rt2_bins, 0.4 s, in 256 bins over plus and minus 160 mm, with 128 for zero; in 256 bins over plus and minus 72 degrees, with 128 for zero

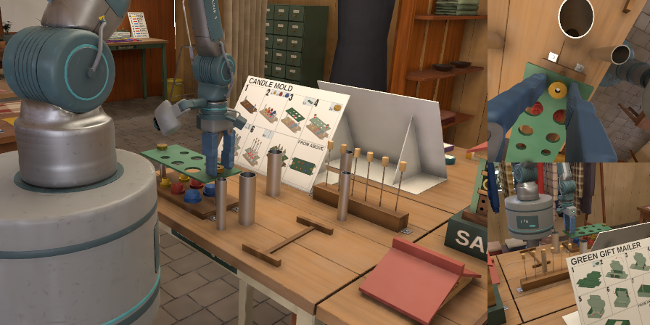R 353 267 117, 0 0 -100, -87 -49 0, 40. Base. Camera 60 -791 522, 31 89 -33, 95 -32 3

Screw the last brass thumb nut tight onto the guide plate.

0 138 122 128 128 128 214 143 128 128 128
